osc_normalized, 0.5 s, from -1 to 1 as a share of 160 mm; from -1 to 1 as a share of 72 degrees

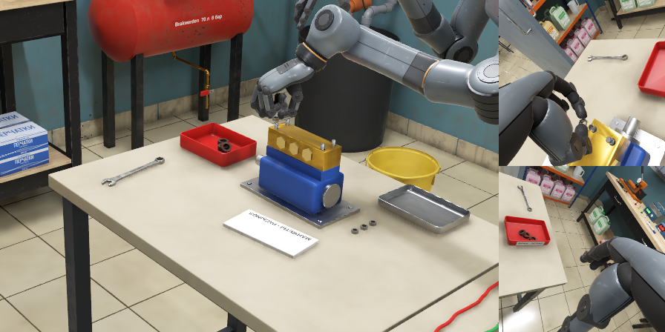R 480 -175 263, 0 0 -100, 100 0 0, 96, tips 17 -13 122, 29 106 123, 6 107 125, -18 107 121. L 592 192 162, -2 -4 -100, -97 -24 3, 1, tips 17 -33 108, 25 -56 109, 6 -45 64, -14 -42 57. Base. Camera 634 1745 787, 0 -90 -43, -100 -3 5

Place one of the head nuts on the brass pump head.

[0.000, 0.000, 0.000, 0.000, 0.000, 0.000, -1.00, 0.000, 0.000, 0.000, 0.000, 0.000, 0.000, 0.000, 0.000, 0.000, 0.000, 0.000, 0.000, -0.014, -0.023, -0.035, -0.062, 0.026, 0.000, 1.00, 0.000, 0.000, 0.000, 0.000, 0.000, 0.000, 0.000, 0.000, 0.000, 0.000, 0.000, 0.000, 0.000, 0.000, 0.000]
